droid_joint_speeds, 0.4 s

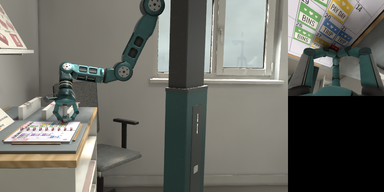R joints -44 18 80 36 -94 99, 336 320 882, 4 -6 -100, 63 -77 8, 3, tips 0 -8 136, 11 6 134, -8 5 137. Torso joints 794. Base. Camera -799 1478 1205, 52 -84 -12, -85 -53 2

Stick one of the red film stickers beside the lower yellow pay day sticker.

[-0.01, 0.00, -0.02, -0.02, 0.02, 0.00, 1.00, 0.000, 0.000, 0.000, 0.000, 0.000, 0.000, 0.000, 0.000, 0.000, 0.000, 0.000, 0.000, 0.000]
